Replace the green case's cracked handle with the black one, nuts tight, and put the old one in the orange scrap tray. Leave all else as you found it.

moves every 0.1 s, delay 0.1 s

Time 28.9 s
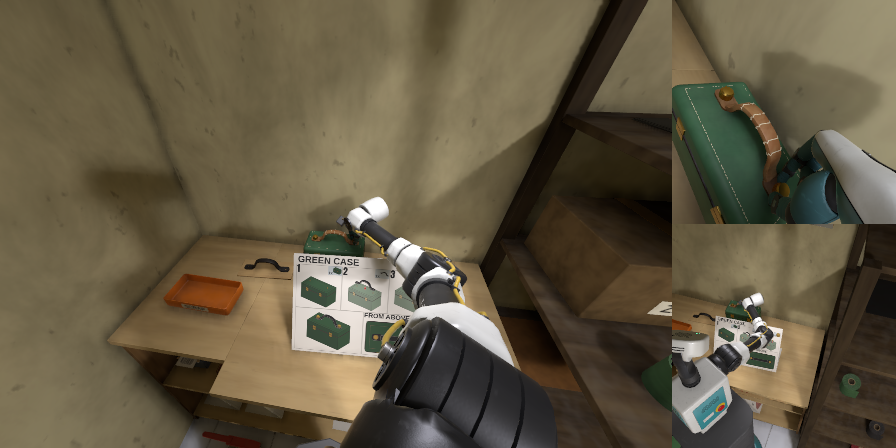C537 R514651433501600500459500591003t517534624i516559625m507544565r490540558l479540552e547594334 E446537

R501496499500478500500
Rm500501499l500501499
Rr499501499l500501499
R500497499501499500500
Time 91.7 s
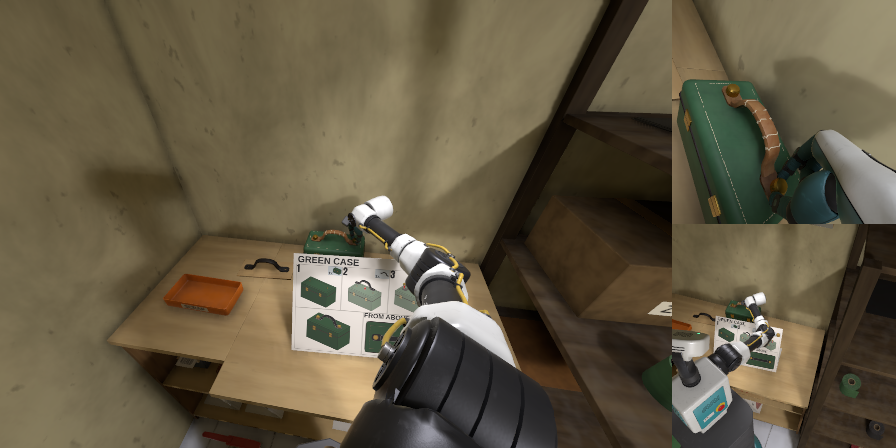C537 R516651433501600499451501587004t515535624i516563626m507544564r490541557l478541552e548591335 E446537

R499497497
hold
hold
Rt502511497i502486496r500501499
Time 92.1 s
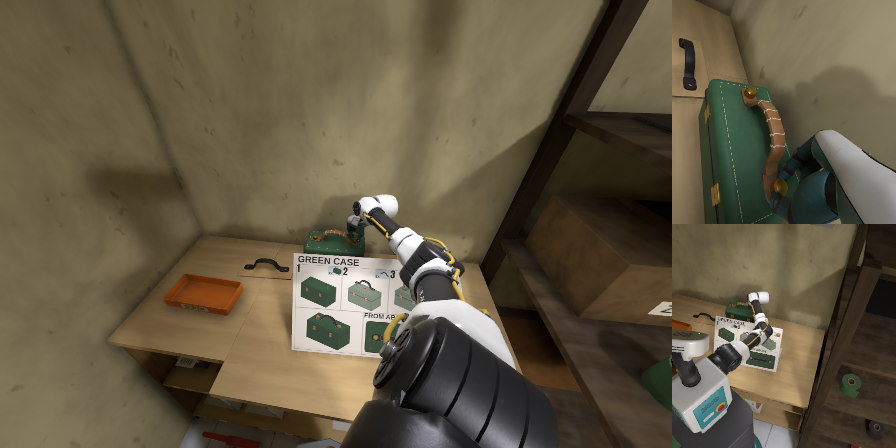C537 R516651433500600500438500579005t514534624i516562626m507545563r490542556l478542551e546589337 E446537

R500497497500502500500t501505499i501494499
R500497497500513500500t500499500i500501500r500499500
R500497497500524500500t500497500i500503500r500499501
R500498497501531500500t500495500i500505500
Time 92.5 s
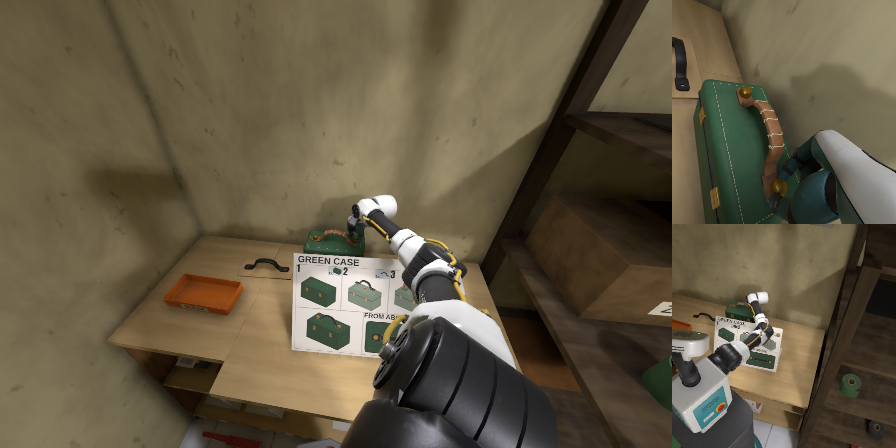C537 R516651433500600499446501584007t514533624i516564626m507545563r490542556l478542551e547590336 E446537

R500498498501534500500t501493500i500505499m500498503r500499502l500499503
R500498498500539500500t501495500i499503499m500499506r500499506
R499498499500543500500i499500499r500499505l501498506
R499498499500548500500i499499500m500500506l500499503
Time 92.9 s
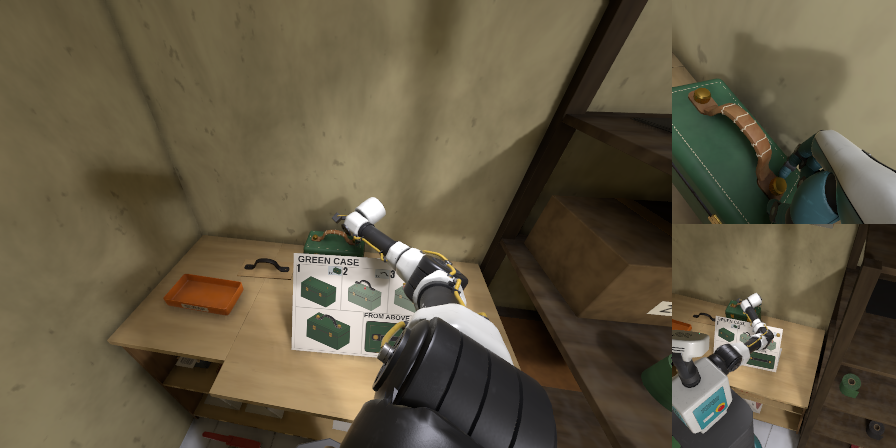C537 R516650433500600499491500600015t515526624i516569625m507544567r491541560l478541554e548595333 E446537

R499499499500554499500m500500506r500500502l500500503
R499498499500551499500r500500502l500500502
R498498498500541499500
R499498498500532499500r500500502
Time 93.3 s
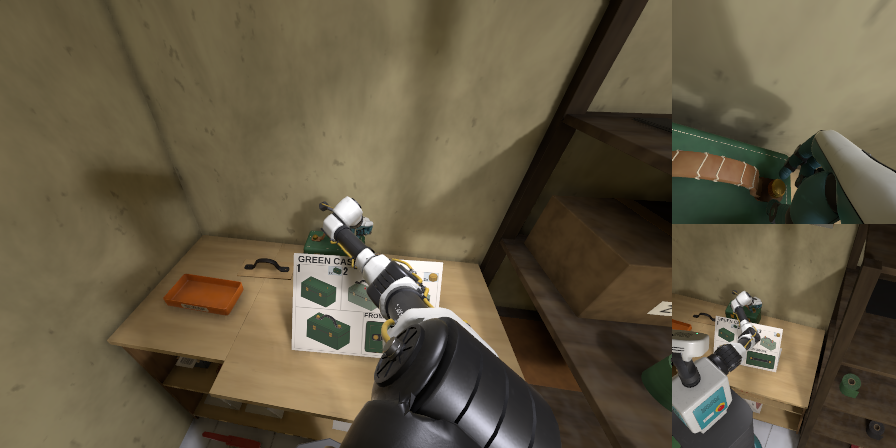C537 R516650434499600500554500584015t515526624i515568625m507544573r490541563l478540558e530601333 E446537

R500499497500528499500r500500502l500500501
R500498497499524500500
R500498496499515500500
Rl501499501
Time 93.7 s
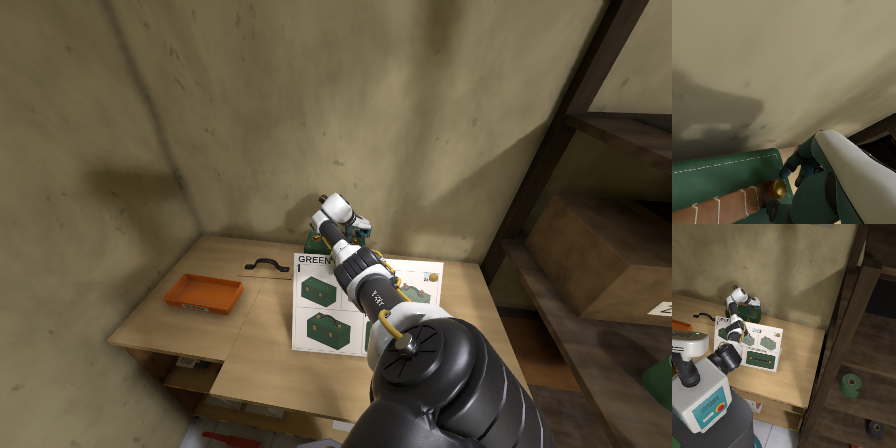C537 R516651434499600500580501560015t515526624i515568625m507544574r490540565l478540559e512594338 E446537

hold
R501497497
hold
Rt500502500i500498500
